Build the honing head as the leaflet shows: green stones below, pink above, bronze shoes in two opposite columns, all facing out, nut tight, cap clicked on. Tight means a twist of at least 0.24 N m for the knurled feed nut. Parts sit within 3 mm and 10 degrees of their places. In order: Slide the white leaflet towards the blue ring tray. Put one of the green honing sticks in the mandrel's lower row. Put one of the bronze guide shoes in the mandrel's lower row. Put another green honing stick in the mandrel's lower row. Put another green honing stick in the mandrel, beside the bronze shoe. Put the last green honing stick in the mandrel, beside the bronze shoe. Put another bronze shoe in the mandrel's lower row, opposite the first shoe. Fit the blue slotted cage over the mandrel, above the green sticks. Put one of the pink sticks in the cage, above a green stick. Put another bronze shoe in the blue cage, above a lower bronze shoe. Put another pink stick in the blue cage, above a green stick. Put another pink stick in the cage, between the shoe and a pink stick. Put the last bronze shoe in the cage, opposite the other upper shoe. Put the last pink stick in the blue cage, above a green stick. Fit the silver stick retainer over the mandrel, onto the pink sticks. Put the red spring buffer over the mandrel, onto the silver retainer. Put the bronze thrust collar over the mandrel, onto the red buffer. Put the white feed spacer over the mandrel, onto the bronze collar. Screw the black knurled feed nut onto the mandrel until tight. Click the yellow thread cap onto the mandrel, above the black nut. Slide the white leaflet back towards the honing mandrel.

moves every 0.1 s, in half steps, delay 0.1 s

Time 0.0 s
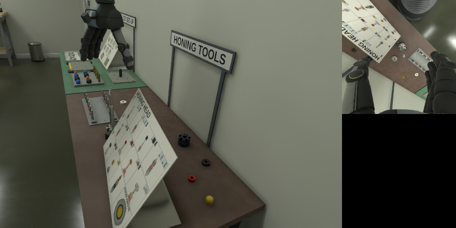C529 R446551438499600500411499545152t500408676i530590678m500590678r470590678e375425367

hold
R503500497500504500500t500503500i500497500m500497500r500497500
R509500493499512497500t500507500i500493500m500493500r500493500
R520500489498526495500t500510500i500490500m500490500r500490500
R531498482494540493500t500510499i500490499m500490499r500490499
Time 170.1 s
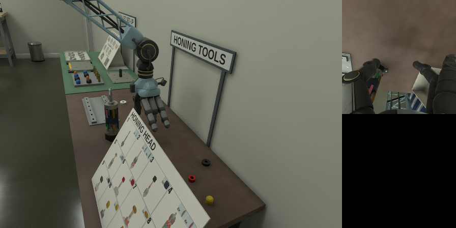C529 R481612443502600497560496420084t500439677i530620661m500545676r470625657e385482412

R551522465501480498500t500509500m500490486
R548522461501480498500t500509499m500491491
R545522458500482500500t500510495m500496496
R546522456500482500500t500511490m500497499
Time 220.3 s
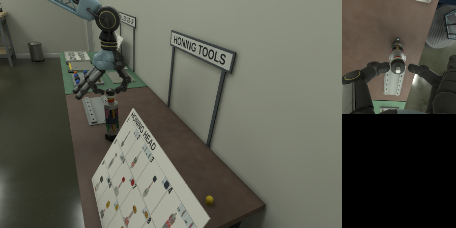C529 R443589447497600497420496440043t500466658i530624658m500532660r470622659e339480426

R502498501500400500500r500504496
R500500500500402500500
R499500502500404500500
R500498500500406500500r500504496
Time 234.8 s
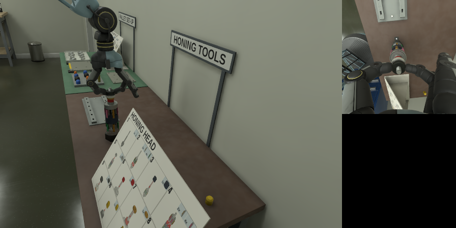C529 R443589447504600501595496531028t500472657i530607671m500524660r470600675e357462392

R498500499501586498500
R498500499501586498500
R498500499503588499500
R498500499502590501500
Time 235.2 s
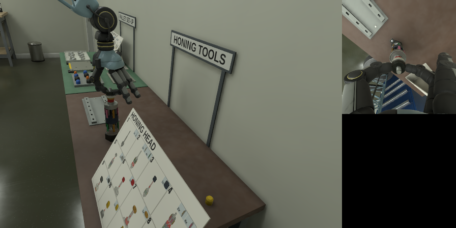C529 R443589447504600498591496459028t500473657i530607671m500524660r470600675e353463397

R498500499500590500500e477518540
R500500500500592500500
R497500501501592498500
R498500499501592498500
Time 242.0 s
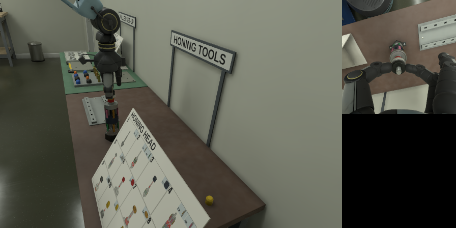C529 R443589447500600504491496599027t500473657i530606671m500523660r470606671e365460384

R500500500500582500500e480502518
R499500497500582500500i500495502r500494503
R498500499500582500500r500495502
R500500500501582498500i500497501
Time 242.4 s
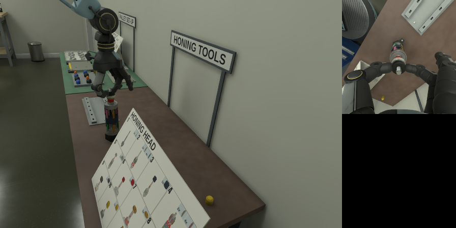C529 R443589447502600503551496586027t500473657i530599675m500523660r470598675e361461387

R498500499501582498500i500496501r500497501
R498500499503582499500
R500500500502582501500
R498500499500584500500
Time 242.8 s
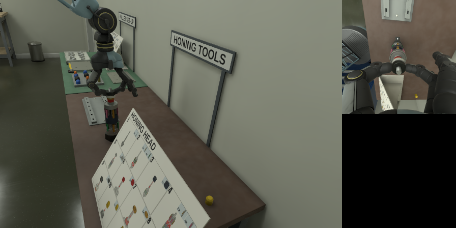C529 R443590447504600502592496539027t500473657i530594676m500523660r470595676e358461391

R498500499500584500500
R498500499501586498500
R500500500501586498500e478510532
R498500499500588500500
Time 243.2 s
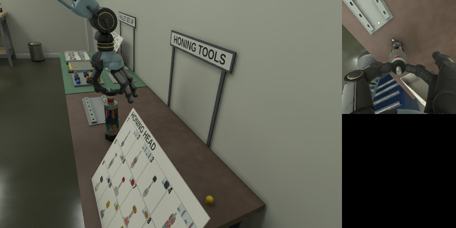C529 R443590447504600499597496475027t500473657i530594676m500523660r470595676e355463396

R498500499500590500500
R498500499501590498500
R498500499501592498500
R498500499500592500500
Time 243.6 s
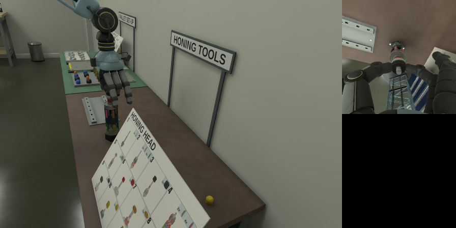C529 R443590447503600497559496419027t500473657i530594676m500523660r470595676e350466403

R500500500500592500500
R497500501501594498500
R497500501501596498500
R498500499500596500500e476530548
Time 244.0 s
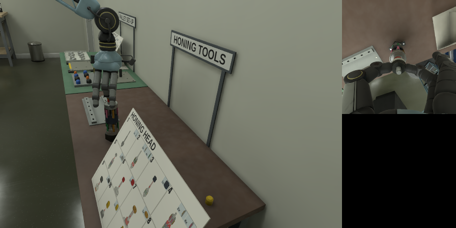C529 R443590447500600496501496400027t500473657i530594676m500523660r470595676e346470411

R500500500500596500500
R498500499500596500500t500505498m500490495
R498500499500582500500t500502499m500496498
R500500500500564500500t500500499m500500501
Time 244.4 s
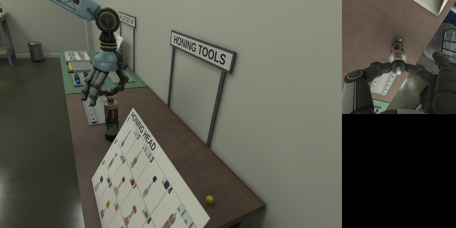C529 R443590447497600497427496431028t500472658i530594676m500523660r470595676e342476421

R500500500500538500500t500499500m500501500
R498500499500514500500m500501500
Rt500499500
R500500500t500498500i500504498m500503500r500504498
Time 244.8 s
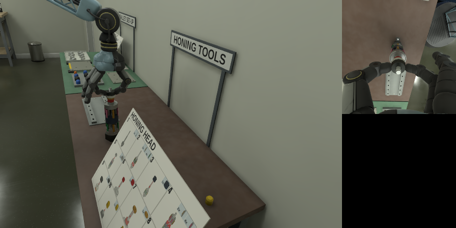C529 R443590447496600498413496451031t500470658i530594676m500525661r470595676e340479425

Rt500494501i500510495m500507500r500510495
Rt500493501i500516492r500516491
Rt500496500i500521488r500516490
Rt500500499r500515490
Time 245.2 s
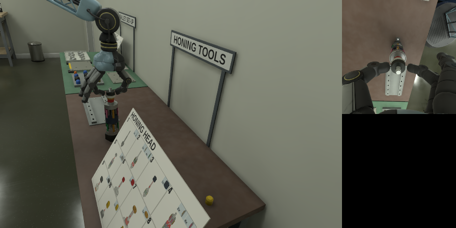C529 R443590447496600498413496450042t500465658i530606670m500530661r470606670e340479425

R500500500500494500500i500513491r500511492
R500500500500476500500i500508493r500508494
R500500500500452500500i500506495r500506495
R501500498500426500500
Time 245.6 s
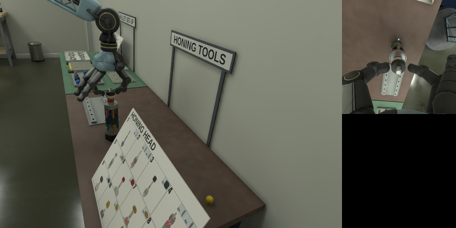C529 R443590447497600498420496439042t500466657i530622659m500531661r470619661e340478424

R501500498500410500500r500503498
R500498500500404500500r500502499
R499498502500404500500r500502499
R500498500498406499500
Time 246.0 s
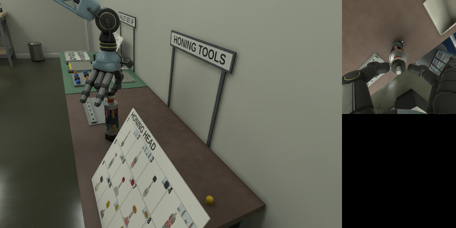C529 R443590447499600496477496403042t500466657i530625657m500531661r470624658e344472416

R500500500498406499500t500501501m500499500
R500500500500416500500t500505501m500496500
R500498500500434500500t500506500m500494499
R500498500500460500500
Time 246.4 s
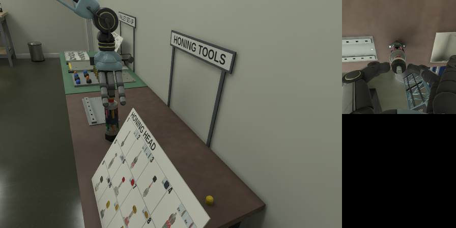C529 R443590447502600496542496409038t500468658i530625657m500529660r470625657e349467407

Rt500504500m500495500
R499500502500498500500m500495500
Rt500499500m500501500
Rt500502498i500498501m500493496r500498502
R500502500t500507496i500495504m500485493r500495505
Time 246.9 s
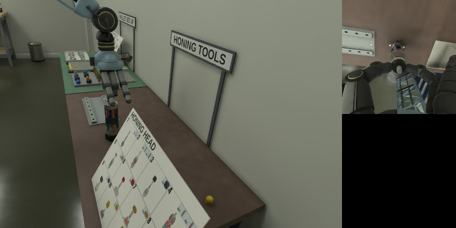C529 R443589447503600496553496415030t500472658i530625657m500526661r470625657e349466404

R500502500500508500500t500511495i500492506m500480490r500492506
R500500500500520500500i500492506r500492507
R499500502500536500500t500512495i500492506m500480491r500492506
R500500500500550500500i500492505r500492506e485514526
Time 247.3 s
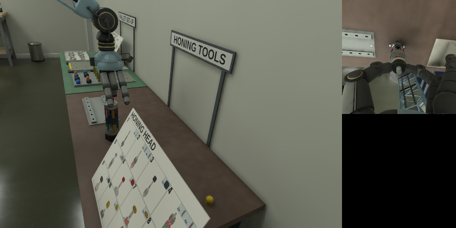C529 R443590447502600496546496411027t500473657i530617663m500524659r470617663e349467405

R500500500500558500500i500492505r500492505
R500500500500560500500i500492505r500492505
R500500500500560500500i500492505r500492505
R500500500500560500500i500492505r500492505
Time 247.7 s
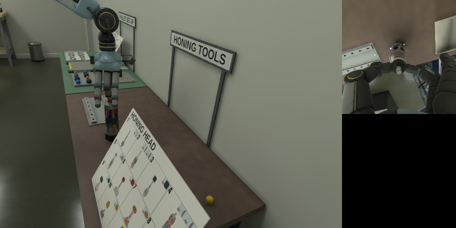C529 R443590447500600497507497400027t500473657i530608669m500523659r470608670e347470411

R500500500498560499500i500492504
R500500500498560499500i500492504
R500500500500560500500
R498500499500558500500
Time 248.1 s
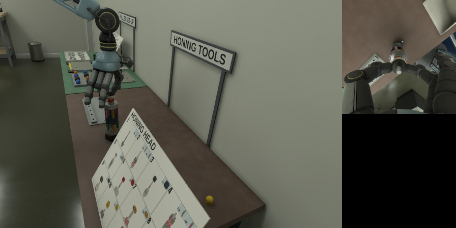C529 R443590447499600496461496408027t500473657i530598674m500523659r470600674e344473417

R501500498500558500500
R500500500500560500500
R498500499500552500500
R499500497500538500500t500511495m500482492
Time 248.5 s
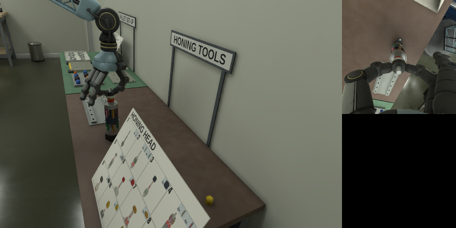C529 R443590447497600498425496434027t500473657i530595676m500523659r470600675e341477422

R499500497500522500500t500505498m500491497
R501500498500510500500t500500499m500499500
Rt500499500m500501500
hold
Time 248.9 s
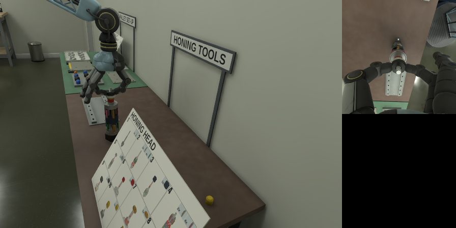C529 R443590447497600498413497451028t500472658i530595676m500523660r470600675e340479425

Rt500499500m500501500
Rt500499500m500501500
Rt500495501i500504498m500506500r500503498
Rt500493501i500515492m500508500r500513492
Rt500494500i500517491m500506500r500515491
Rt500498500i500516490m500502500r500515490
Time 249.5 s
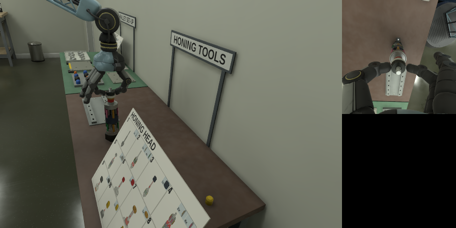C529 R443590447497600498413497451038t500468658i530600674m500529660r470604673e340479425

Ri500515489r500511491
Rt500501500i500512490r500508493
Rt500501500i500509493
Rr500503497
